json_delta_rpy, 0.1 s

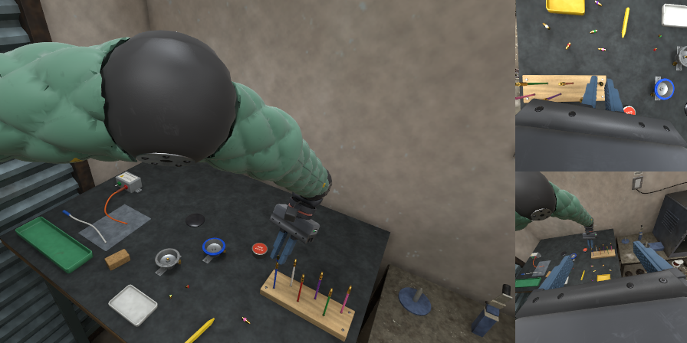R 636 -122 560, 53 78 -34, 83 -55 5, 110. L 789 341 147, -37 -33 -87, -66 75 0, 15. Camera 648 -154 727, 12 83 -54, 99 -11 6

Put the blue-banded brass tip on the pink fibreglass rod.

{"right": {"position": {"x": 0.0, "y": -0.1, "z": 0.0}}, "left": {"position": {"x": 0.3, "y": -0.4, "z": 0.4}, "rotation": {"roll": -0.1, "pitch": 0.0, "yaw": -12.4}}}
